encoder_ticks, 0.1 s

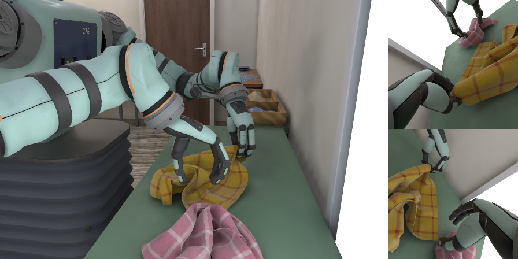R joints 31 67 -28 135 71 -89 74, 425 -224 78, 0 0 -100, 96 27 0, 38, tips 13 14 104, 18 64 105, 4 64 105. L joints 58 21 -45 96 73 -87 34, 492 -51 57, 0 0 -100, -53 85 0, 0, tips 14 -35 103, 18 -47 104, 4 -47 104. Torso joints 225. Base. Camera 489 -668 297, -15 95 -29, 99 15 -1
2401,2815,1727,3587,2859,1039,2887,38,13,14,104,18,64,105,4,64,105,2712,2292,1539,3144,2881,1054,2430,0,14,-35,103,18,-47,104,4,-47,104,225,0,0,2048

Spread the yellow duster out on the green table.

2436,2763,1675,3595,2824,923,3041,38,13,14,104,18,64,105,4,64,105,2712,2292,1539,3144,2881,1054,2430,0,15,-44,99,18,-40,101,4,-45,103,225,0,0,2048
